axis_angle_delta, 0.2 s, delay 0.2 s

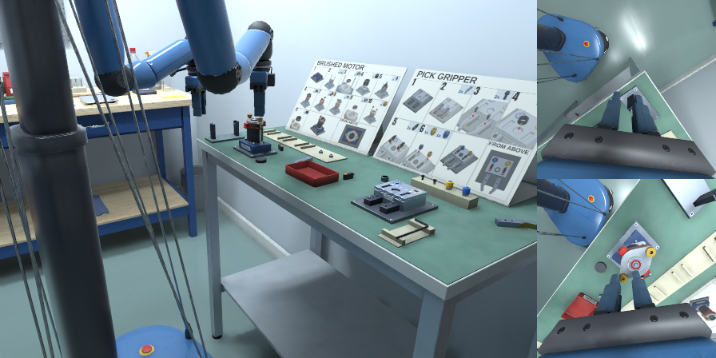R 485 38 136, 0 0 -100, 73 68 0, 23. L 420 279 106, 0 0 -100, 85 53 0, 23. Base. Camera -318 -892 380, 63 69 -36, 74 -67 1

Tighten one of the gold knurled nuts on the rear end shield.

right position: 0.3 2.1 0.0; rotation: 0.00 0.00 1.00 51.4
base: 0.0 0.0 0.0
